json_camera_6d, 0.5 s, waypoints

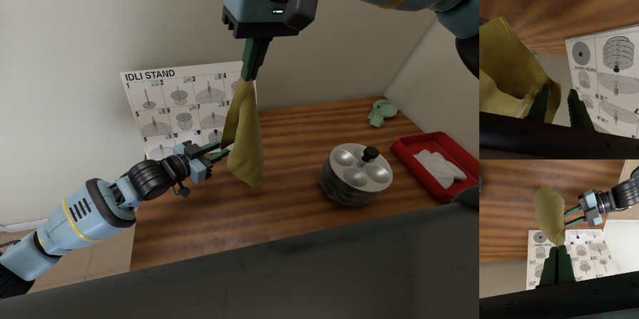R 18 -160 343, -20 50 84, -88 30 -38, 2. L -57 -30 550, 70 -37 62, -69 -59 43, 29. Base. Camera 563, 0 -60 -80
{"right": {"position": [0.018, -0.160, 0.343], "rotation": [0.440, 0.816, -0.376, -0.875, 0.295, -0.383], "gripper": 0.002}, "left": {"position": [-0.057, -0.030, 0.550], "rotation": [-0.208, 0.721, 0.661, -0.687, -0.588, 0.426], "gripper": 0.029}, "base": [0.000, 0.000, 0.000]}

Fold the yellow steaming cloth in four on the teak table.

{"right": {"position": [0.018, -0.160, 0.343], "rotation": [0.439, 0.816, -0.376, -0.875, 0.295, -0.383], "gripper": 0.000}, "left": {"position": [-0.048, -0.034, 0.557], "rotation": [-0.207, 0.721, 0.661, -0.687, -0.589, 0.426], "gripper": 0.026}, "base": [0.000, 0.000, 0.000]}
